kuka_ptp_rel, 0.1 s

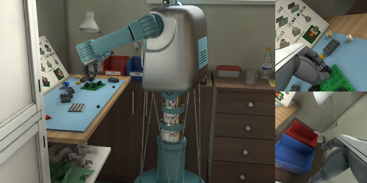R joints -9 59 65 131 81 -109 13, 300 -468 284, 0 0 -100, 100 0 0, 96, tips 15 -12 123, 21 106 124, 4 106 125. L joints 71 31 -88 111 30 -84 85, 483 89 53, 0 1 -100, -100 -3 0, 10, tips 16 -34 124, 22 -59 125, 4 -59 125. Torso joints 334. Base. Camera -590 1696 557, 41 -86 -29, -90 -43 0

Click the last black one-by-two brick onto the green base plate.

R: PTP_REL {A1 -0.01, A2 -0.04, A3 0.01, A4 -0.08, A5 -0.03, A6 0.01, A7 -0.10}
L: PTP_REL {A1 -0.17, A2 -0.23, A3 -0.02, A4 0.00, A5 -0.06, A6 -0.47, A7 0.37}
L: GRIP(0.0)
